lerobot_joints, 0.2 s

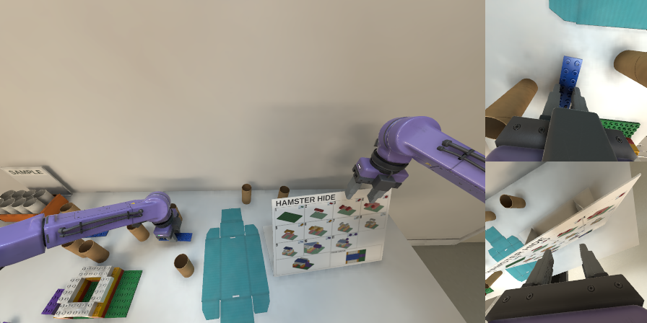R joints 127 80 68 116 -34 -125 -85, 422 -357 307, 0 0 -100, -26 -97 0, 51. L joints 91 61 62 112 -79 -77 -17, 437 259 47, 0 0 -100, -100 5 0, 25. Torso joints 796. Base. Camera 134 -3 717, 73 -2 -68, -3 -100 0
{"right_j1.pos": 126.9, "right_j2.pos": 79.8, "right_j3.pos": 68.4, "right_j4.pos": 116.0, "right_j5.pos": -33.8, "right_j6.pos": -125.3, "right_j7.pos": -84.9, "right_grip.pos": 55, "left_j1.pos": 91.1, "left_j2.pos": 60.8, "left_j3.pos": 62.4, "left_j4.pos": 112.5, "left_j5.pos": -78.8, "left_j6.pos": -76.7, "left_j7.pos": -17.3, "left_grip.pos": 26, "t1.pos": 795.5, "forward.pos": 0.0, "left.pos": 0.0, "turn_left.pos": 0.0}

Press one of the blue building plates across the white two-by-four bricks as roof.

{"right_j1.pos": 126.9, "right_j2.pos": 79.9, "right_j3.pos": 68.4, "right_j4.pos": 116.1, "right_j5.pos": -33.9, "right_j6.pos": -125.3, "right_j7.pos": -84.9, "right_grip.pos": 55, "left_j1.pos": 95.3, "left_j2.pos": 74.5, "left_j3.pos": 62.3, "left_j4.pos": 120.8, "left_j5.pos": -77.1, "left_j6.pos": -82.6, "left_j7.pos": -20.6, "left_grip.pos": 15, "t1.pos": 795.7, "forward.pos": 0.0, "left.pos": 0.0, "turn_left.pos": 0.0}
